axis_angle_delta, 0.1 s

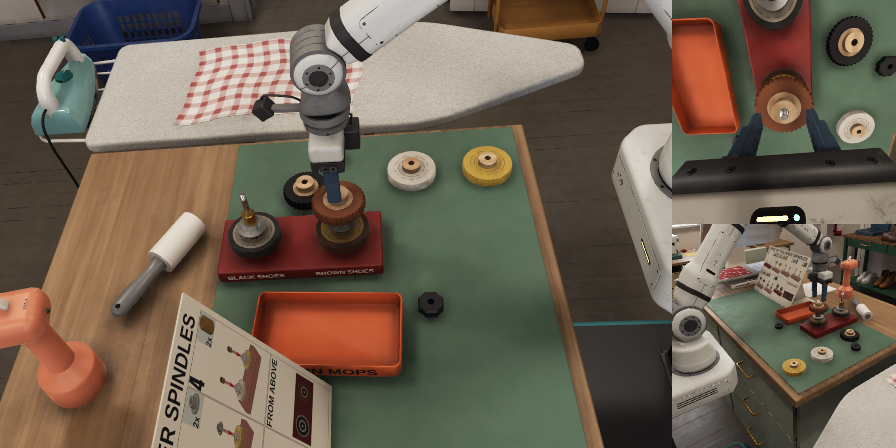R 641 42 182, 1 -1 -100, 0 -100 1, 52. Base. Camera 542 739 903, 10 -64 -76, -99 -3 -10

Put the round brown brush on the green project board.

position: 0.0 -0.1 -0.6; rotation: 0.42 0.88 -0.22 0.1
base: 0.0 0.0 0.0
